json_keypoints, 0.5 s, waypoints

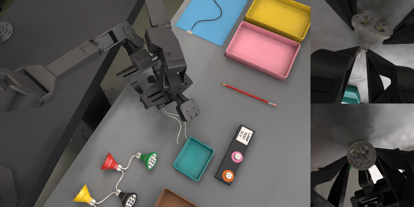R 369 -11 26, 63 -47 -62, 64 77 6, 46. L 403 -35 15, -11 -17 -98, 54 82 -20, 15. Camera 519 -287 729, -18 33 -93, 92 39 -4
{"right": {"points": [293.4, 46.0, 99.6, 347.9, -36.4, 23.9, 389.9, 14.5, 27.6]}, "left": {"points": [415.9, -15.2, 132.6, 412.8, -20.6, 11.4, 393.7, -49.5, 18.4]}}

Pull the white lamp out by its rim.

{"right": {"points": [235.5, 74.2, 117.8, 300.1, 6.2, 37.9, 331.2, 52.5, 43.2]}, "left": {"points": [416.9, -14.8, 132.0, 411.5, -25.3, 11.9, 397.7, -46.0, 17.0]}}
